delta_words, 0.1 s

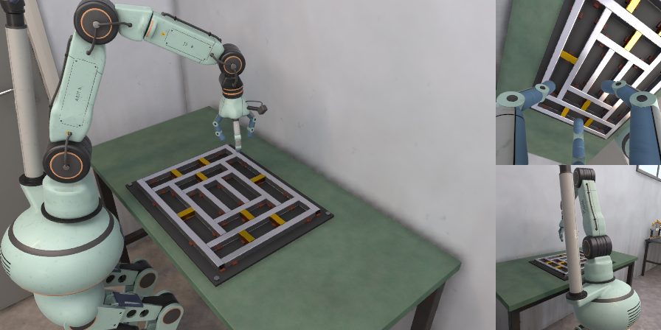R -55 672 1141, 2 100 1, -81 3 -59, 80, tips 0 -48 147, 42 24 147, -42 24 147. Base. Camera 844, -2 56 83, 100 3 0

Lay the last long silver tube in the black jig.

R left 22 up 14 near 7 tipleft 1 close 1t500500500i500500500m500500500 B500500500
